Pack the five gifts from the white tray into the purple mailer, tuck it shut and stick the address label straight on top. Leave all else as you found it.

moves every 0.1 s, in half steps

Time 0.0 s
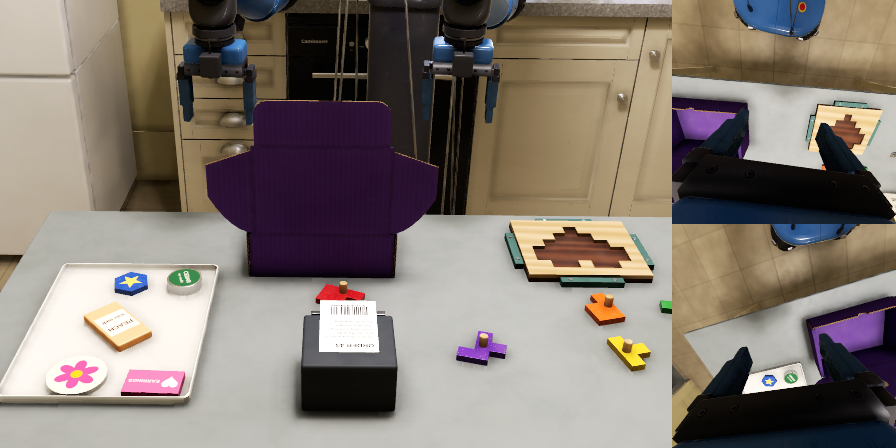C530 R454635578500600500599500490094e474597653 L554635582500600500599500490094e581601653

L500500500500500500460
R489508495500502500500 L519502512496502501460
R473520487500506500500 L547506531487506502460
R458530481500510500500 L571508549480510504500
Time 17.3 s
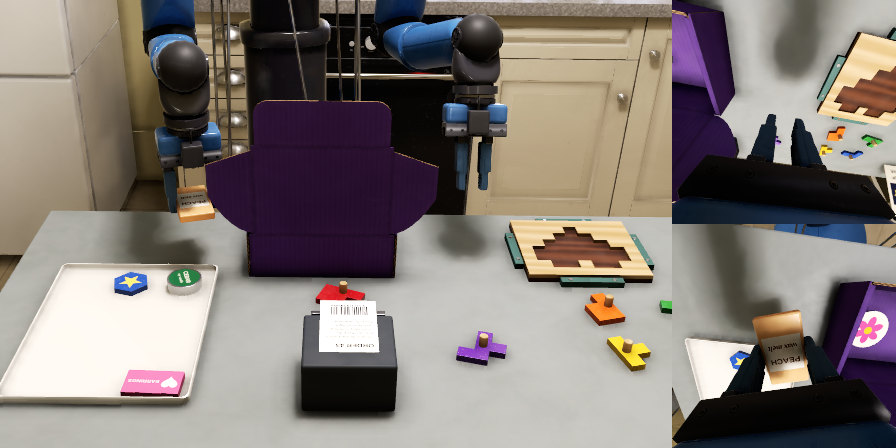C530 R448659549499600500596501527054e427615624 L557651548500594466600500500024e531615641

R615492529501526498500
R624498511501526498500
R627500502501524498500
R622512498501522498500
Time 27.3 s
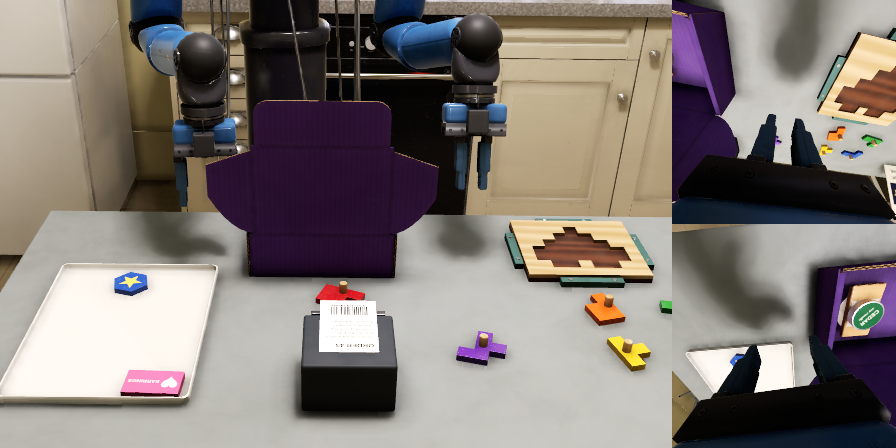C530 R449660548501599486599500510068e420612631 L557651548500594466600500500024e531615641

R406528452511490504500
R413538436512490502500
R421544423512490502500
R431546418511490504500
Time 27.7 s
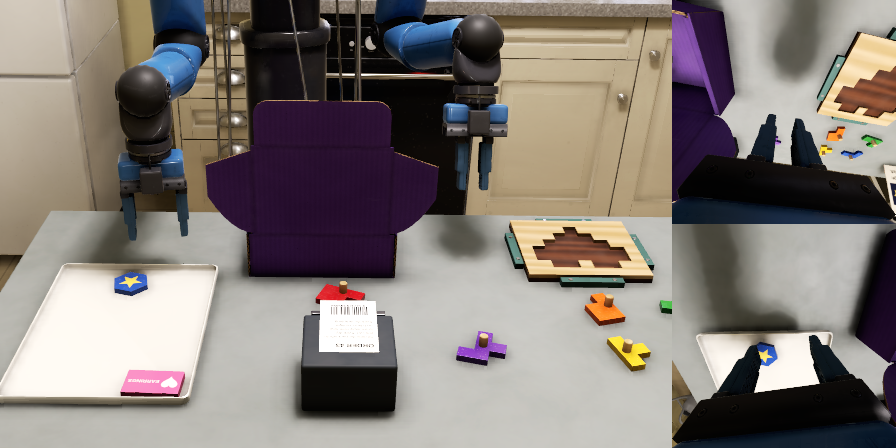C530 R431668534501600495598499518068e432616619 L557651548500594466600500500024e531615641

R441540425510492503500
R453532442508494502500
R475518467
hold
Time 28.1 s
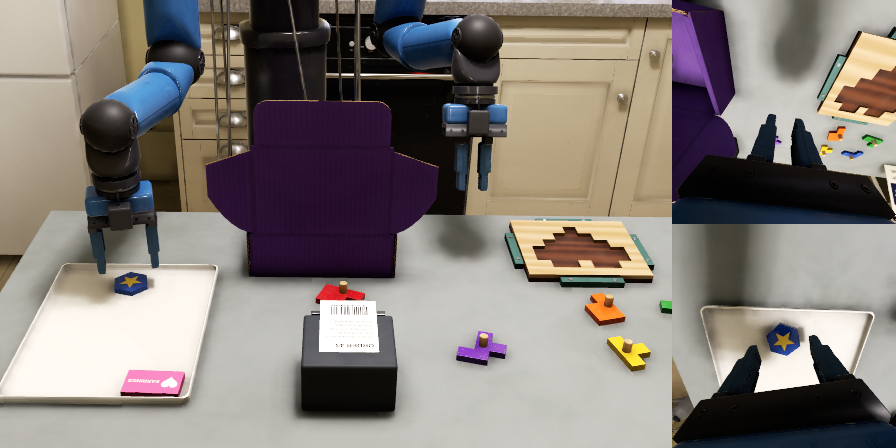C530 R423674524501600500598499522068e433618603 L557651547500594466600500500024e531615641

hold
hold
R499520497
R497538495
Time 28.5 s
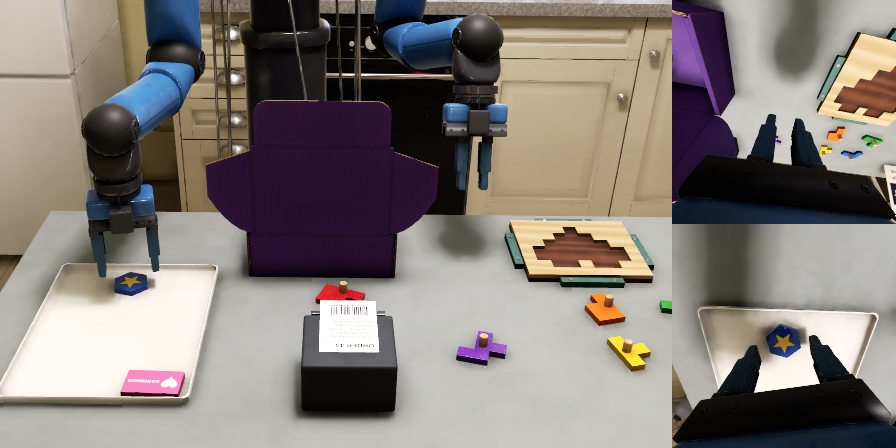C530 R423677524500600500598500522068e432618603 L557651548500594466600500500024e531615641

R499540497
R500532500
R500518500
hold
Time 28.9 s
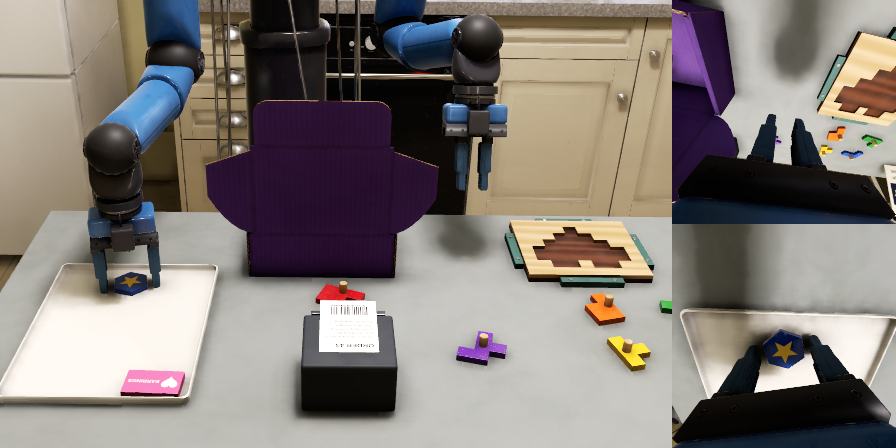C530 R423682523500600500598500522068e432618603 L557651548500594466600500500024e531615641

hold
hold
R500500500500500500477
hold
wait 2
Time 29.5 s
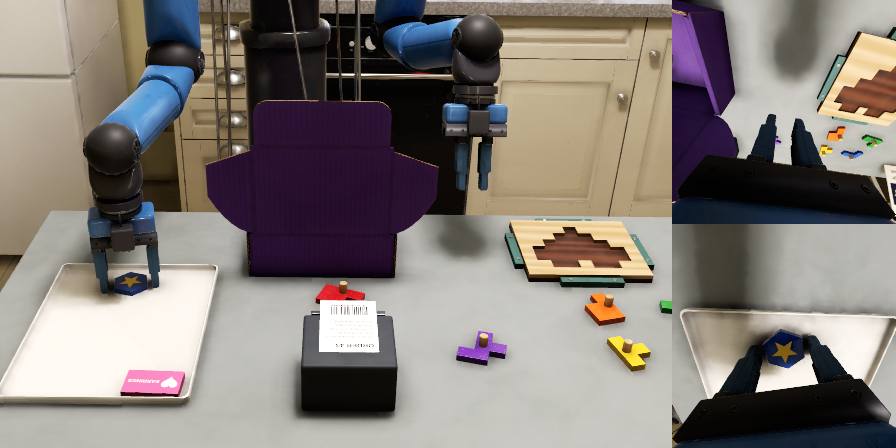C530 R423682523500600500598500522058e432618603 L557651548500594466600500500024e531615641

hold
hold
R501494503
R504470508500502500494
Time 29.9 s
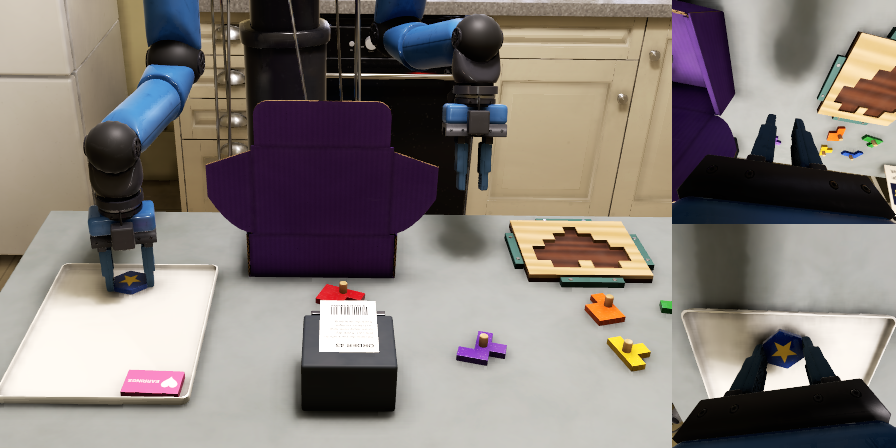C530 R423681524500600500598500521049e432618603 L557651548500594466600500500024e531615641

R511446520
R529438549500504500500
R548438575500508500500
R558442589502508501500
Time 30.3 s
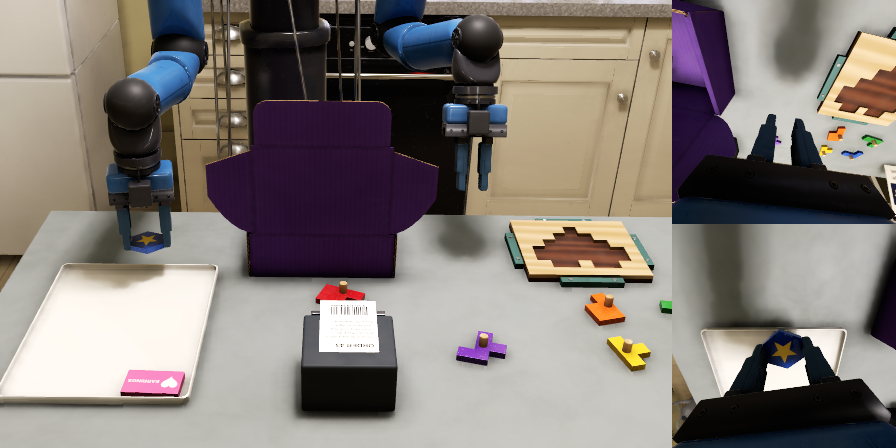C530 R430668536500600499599501517049e433617613 L557651548500594466600500500024e531615641

R567450588503508499500
R582460573501508498500
R597468557501508498500
R611482534503506499500
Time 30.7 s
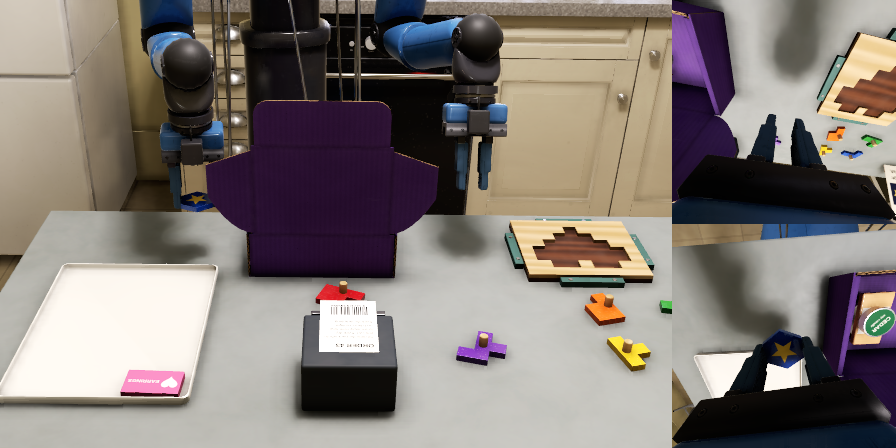C530 R449659550499600500599501511049e426615625 L557651548500594466600500500024e531615641

R617492515503506499500
R622498504501508498500
R625500501501508498500
R625500501501508498500
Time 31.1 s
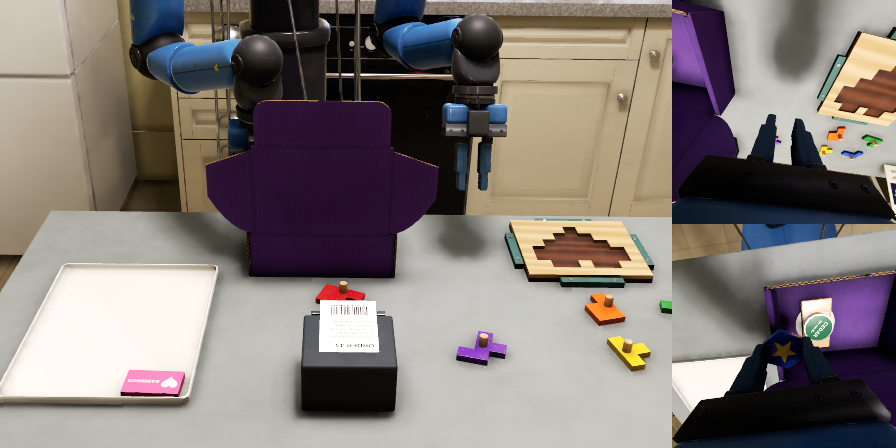C530 R476659551499600500600501506049e424617612 L557651548500594466600500500024e531615641

R623500500501506498500
R623500500501506498500
R621504500501508498500
R605532499501506498500
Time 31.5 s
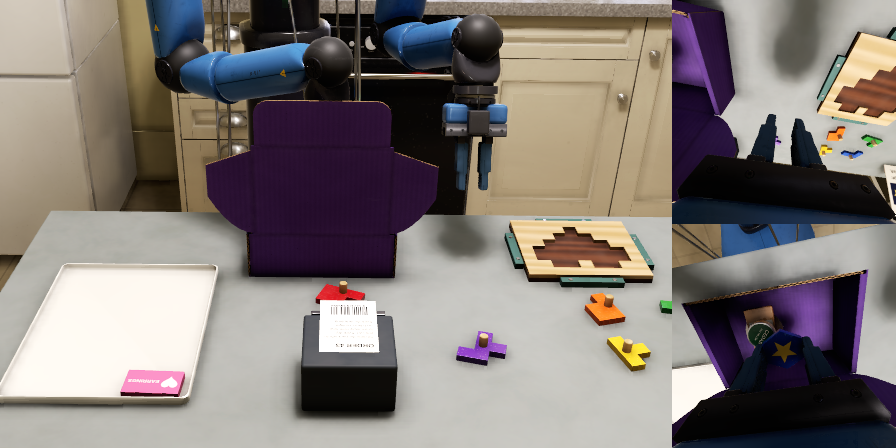C530 R502660551499600500600501501049e437618598 L557651548500594466600500500024e531615641

R580564498501504498500
R544588499
R515596500
R502576501
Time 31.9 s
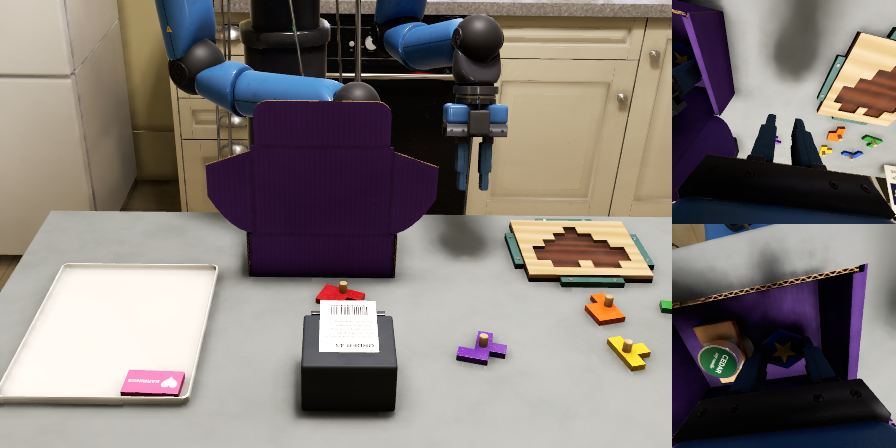C530 R510679551499600500600501500049e443617595 L557651548500594466600500500024e531615641

R500546500
R500520500
hold
hold
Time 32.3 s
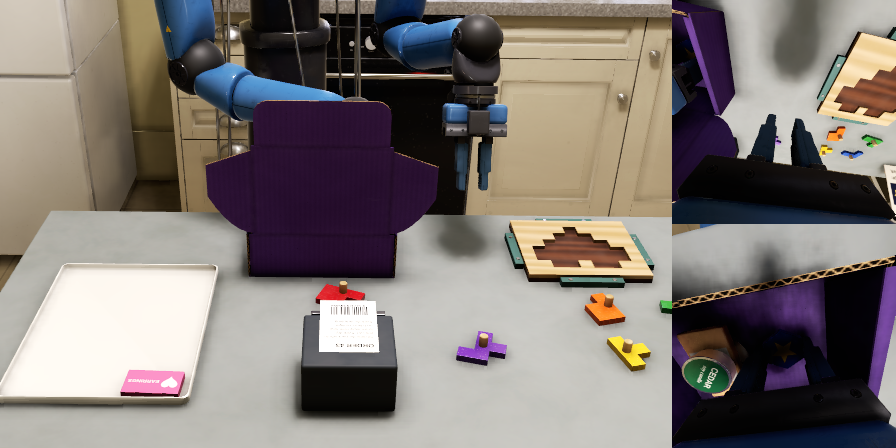C530 R510683551500600500600500500049e443617595 L557651548500594466600500500024e531615641

hold
R500500500500500500513
hold
hold
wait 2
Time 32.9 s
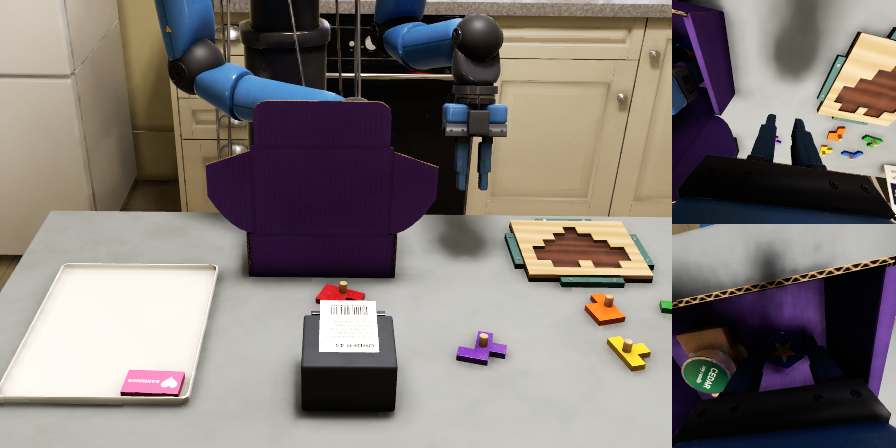C530 R510683551500600500600500500062e443617594 L557651548500594466600500500024e531615641

hold
R500494500
R500466500
R497432501
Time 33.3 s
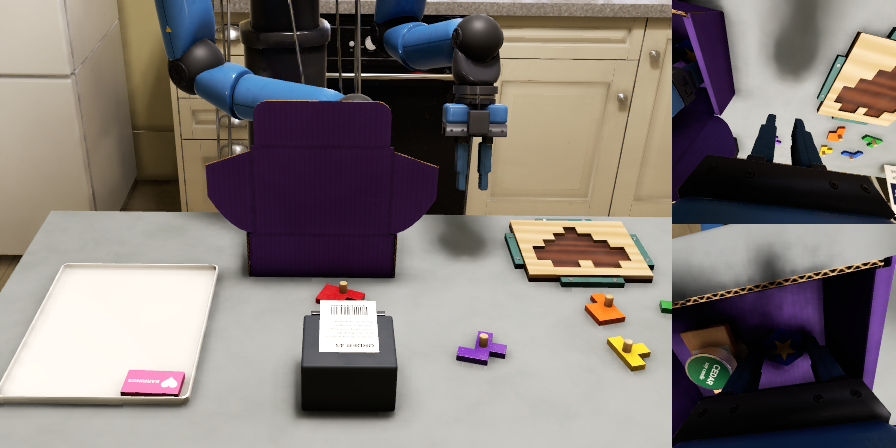C530 R510679551500600500600500500062e443617595 L557651548500594466600500500024e531615641

R491406501
R477398501
R439426500
R401464501
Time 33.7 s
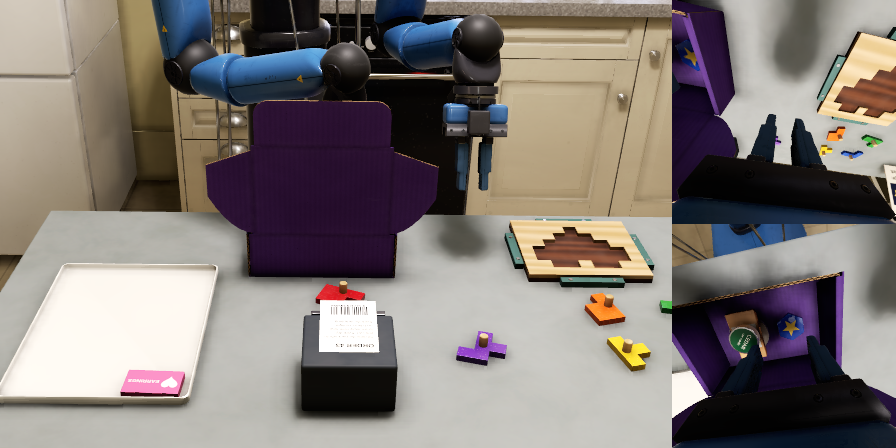C530 R503660551500600500600500500062e439618597 L557651548500594466600500500024e531615641

R380488501500502500500
R376496502
R376500502
R379502500
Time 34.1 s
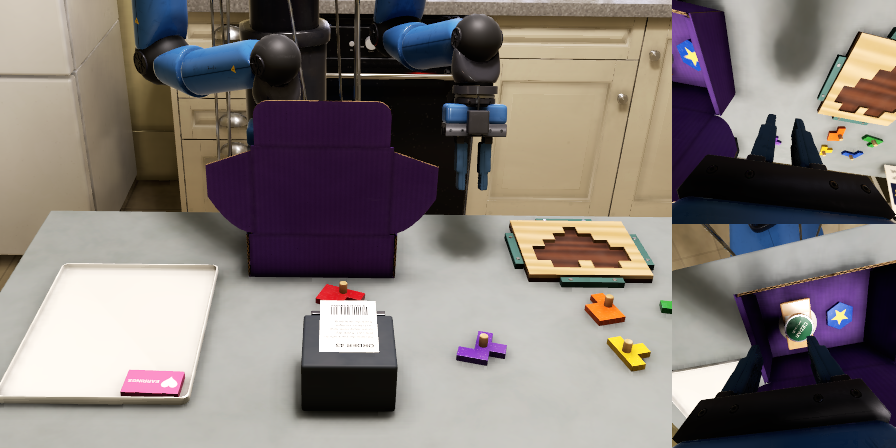C530 R477658551501600500600499499062e425617610 L557651548500594466600500500024e531615641

R379502500501502504500
R379502498
R380504488
R385506473
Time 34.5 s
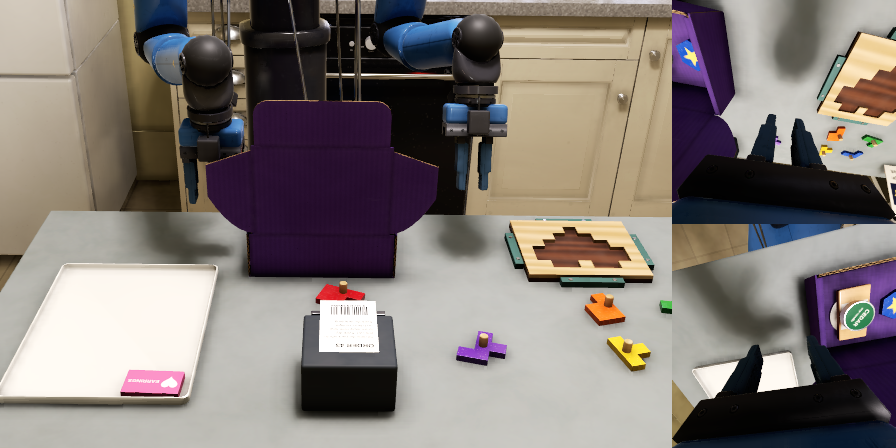C530 R451659550501600501600499498062e424615624 L557651548500594466600500500024e531615641

R402512445499502502500
R423518418
R446522396
R466524385499500502500
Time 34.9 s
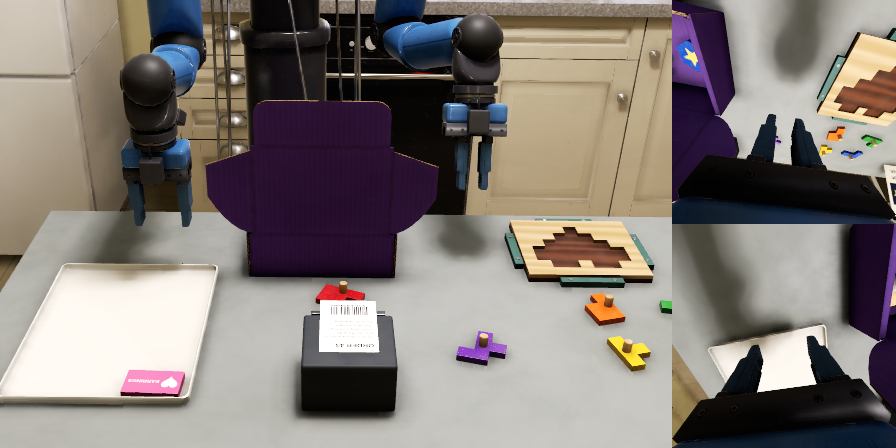C530 R434662534501600501600499497062e432617612 L557651548500594466600500500024e531615641

R483524380
R493520381
R505518382
R516518381498502499500
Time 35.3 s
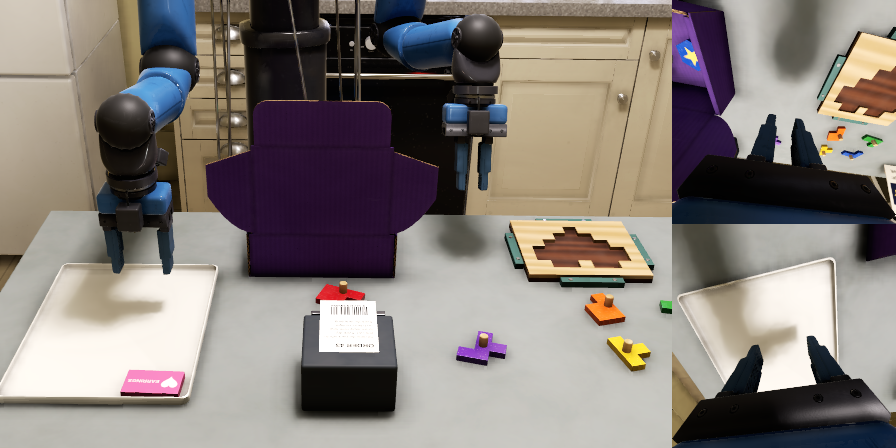C530 R432667508500600501600500497062e432617587 L557651548500594466600500500024e531615641

R524516382
R528516383
R530516384
R529516385497502501500
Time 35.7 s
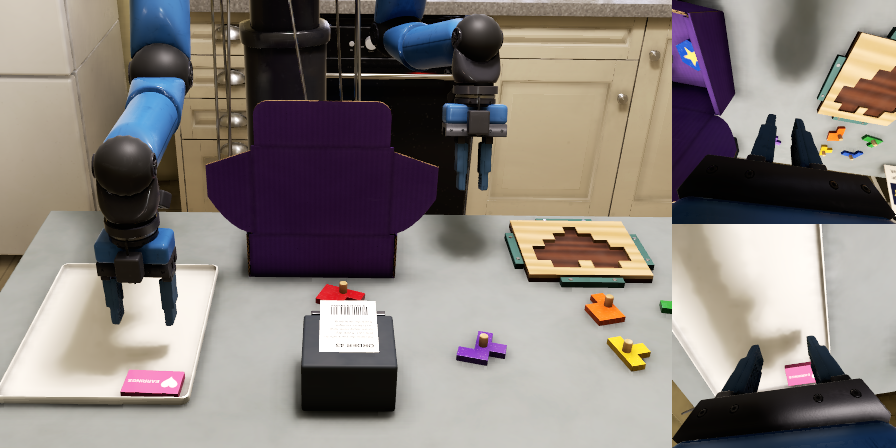C530 R438671482500600501600500496062e434609562 L557651548500594466600500500024e531615641

R527512398
R521510417
R513506450
hold
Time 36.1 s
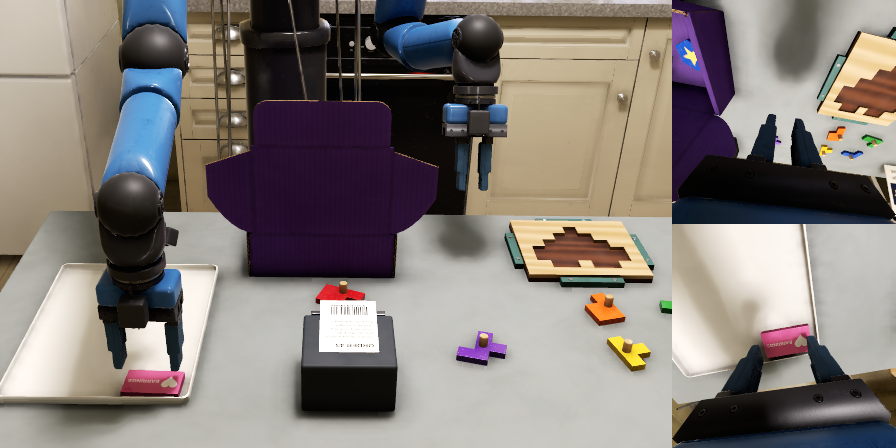C530 R442674464500600500600500495062e437596542 L557651547500594466600500500024e531615641

hold
hold
R500500500500500500500
hold
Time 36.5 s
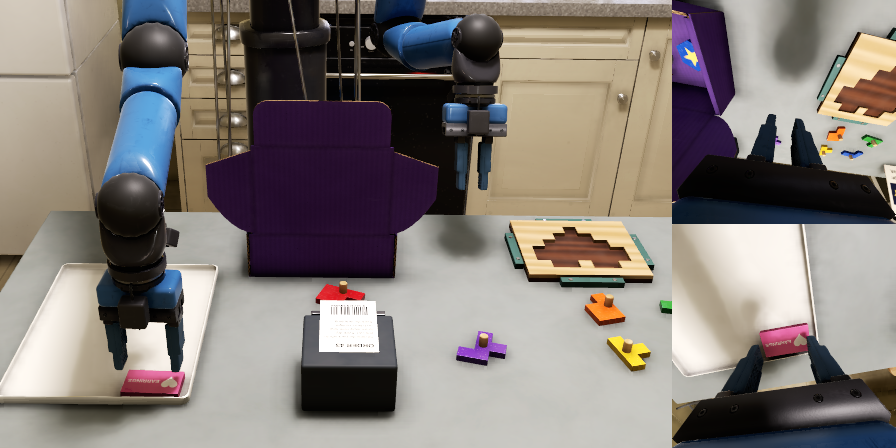C530 R442674465500600500600500495062e437596542 L557651548500594466600500500024e531615641

R501500498500500500460
R500500500500500500460
R500498500500500500460
R499498502500500500460
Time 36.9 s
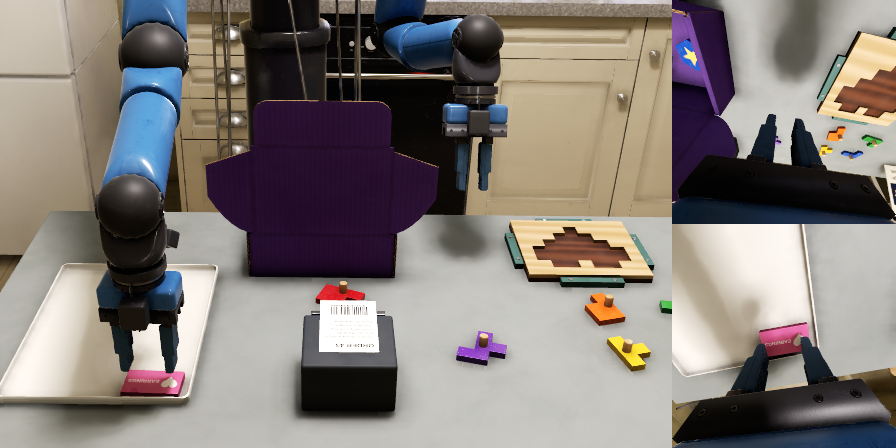C530 R442674464500600500600500495039e437596542 L557651548500594466600500500024e531615641

R499498502500500500461
hold
hold
hold
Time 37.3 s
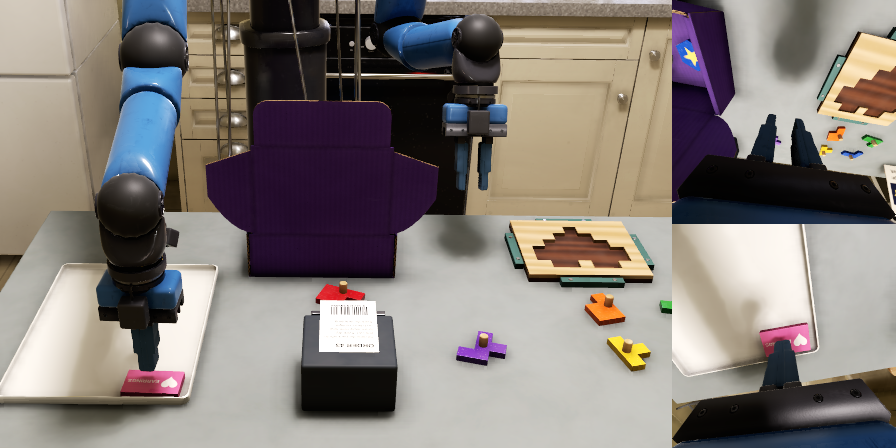C530 R442674465500600500600500495000e437596542 L557651548500594466600500500024e531615641

R501508498
R503522497
R504530495
R501530496
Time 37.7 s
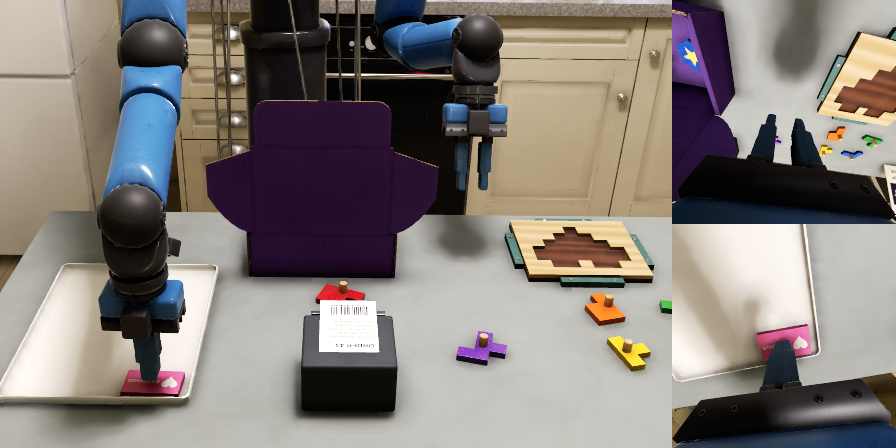C530 R443678464500600500600500495000e437594539 L557651548500594466600500500024e531615641

R498520499
R494508506
R488504513
R484504518
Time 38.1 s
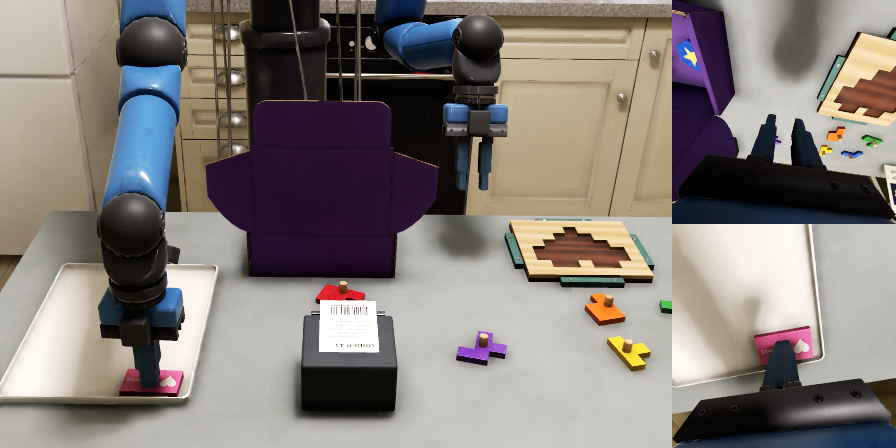C530 R442680465500600500600500495000e437594540 L557651548500594466600500500024e531615641

R484504518
R488504513
R491498510
R494484506
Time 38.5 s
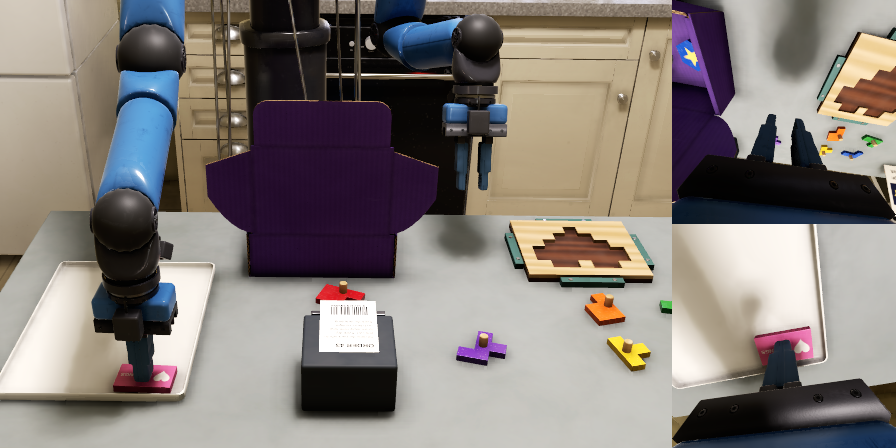C530 R439680467500600500600500495000e435597544 L557651548500594466600500500024e531615641

R497472501
R503468499
R503476499
hold
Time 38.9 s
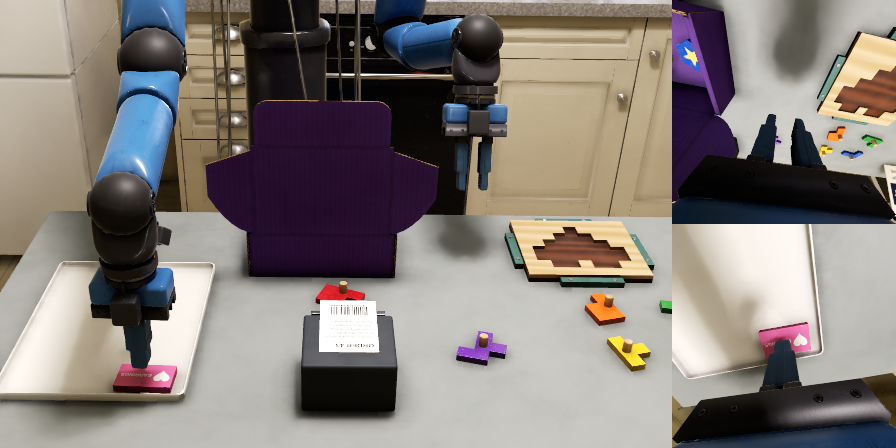C530 R439674467500600500600500495000e435599545 L557651548500594466600500500024e531615641

R500498500
hold
hold
R500498500500500500540
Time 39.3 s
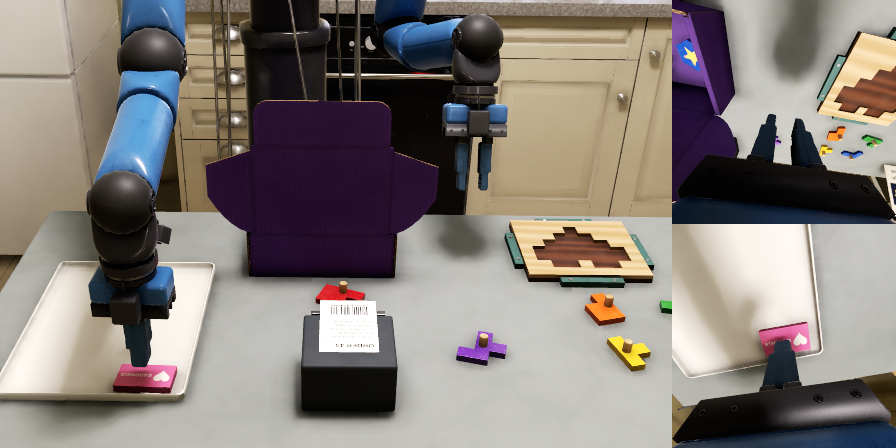C530 R439674467500600500600500495000e435599545 L557651548500594466600500500024e531615641

R500498500500500500540
R500500500500500500540
R500500500500500500540
R500500500500500500540
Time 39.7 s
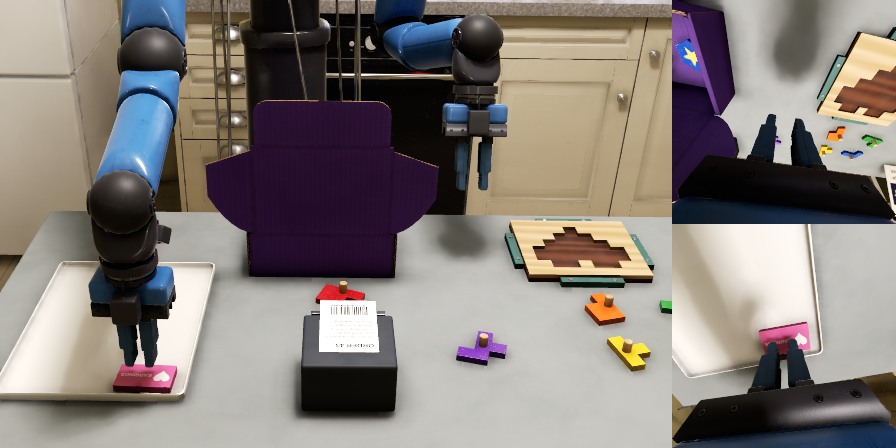C530 R439674467500600500600500495022e435599545 L557651548500594466600500500024e531615641

R500498500500500500540
R500498500500500500540
R499500502500500500540
R499500502500500500531
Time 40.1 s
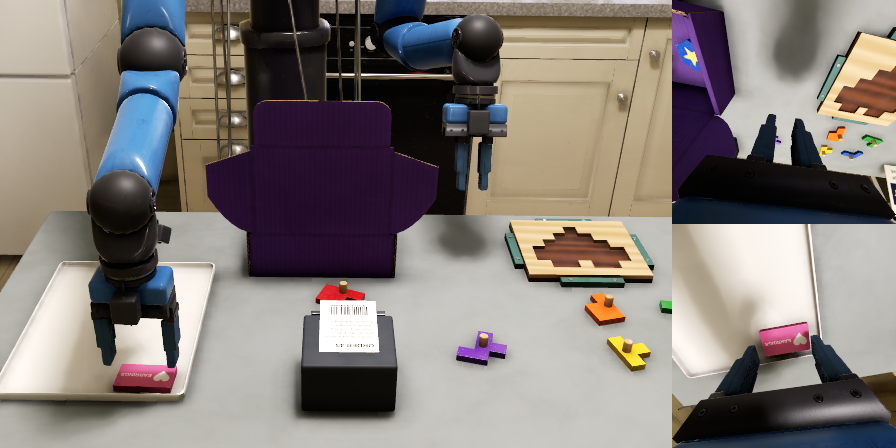C530 R439674467500600500600500495080e435599545 L557651548500594466600500500024e531615641

hold
hold
hold
R501508498
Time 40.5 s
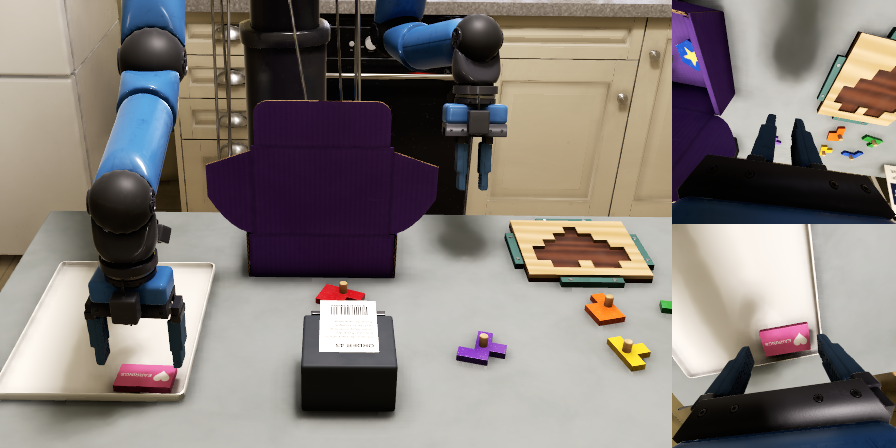C530 R439674467500600500600500495089e435599545 L557651548500594466600500500024e531615641

R503526497
R503536499
R503536499
R501526498
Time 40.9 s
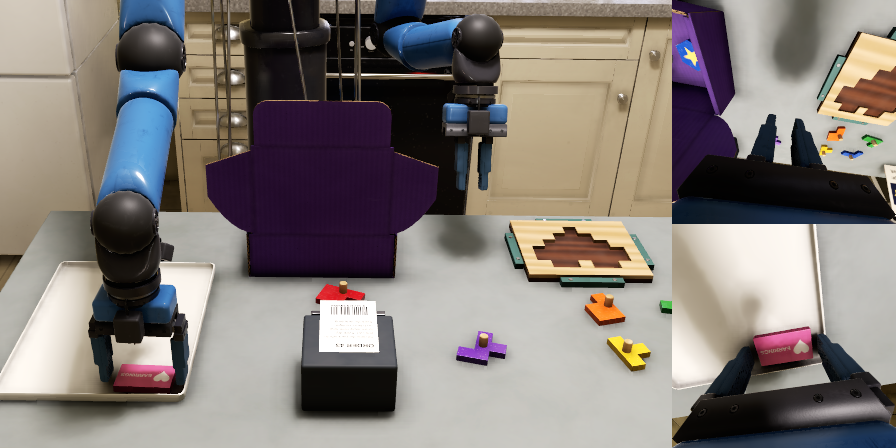C530 R440680466500600500600500496089e436596542 L557651548500594466600500500024e531615641

R499514502
hold
hold
R499496504
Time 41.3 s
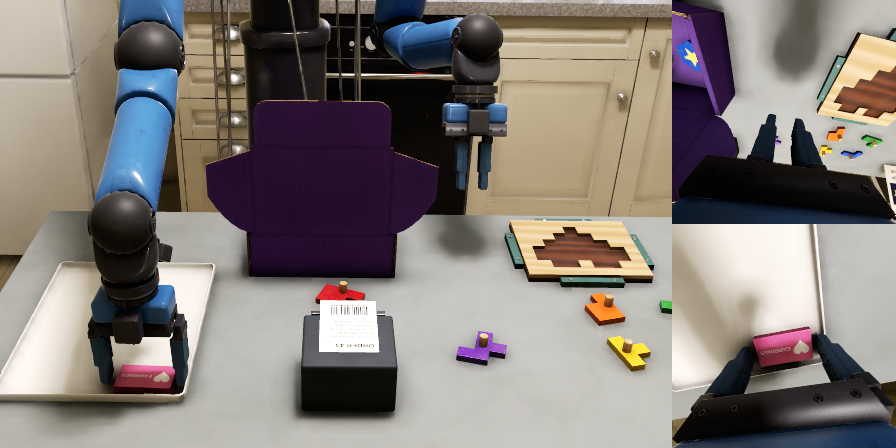C530 R440680467502600500600498496089e435596542 L557651548500594466600500500024e531615641

R499480504
R500466500
R499462502
R499474502
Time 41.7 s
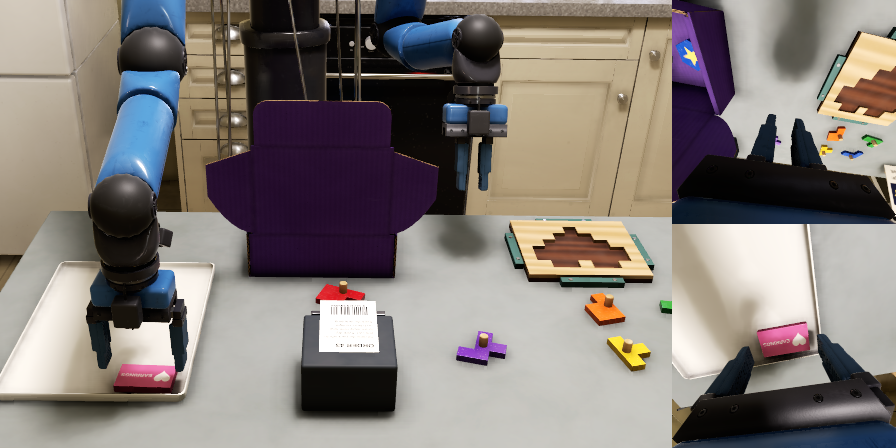C530 R440674467500600500600500495089e435598545 L557651548500594466600500500024e531615641

hold
hold
hold
hold
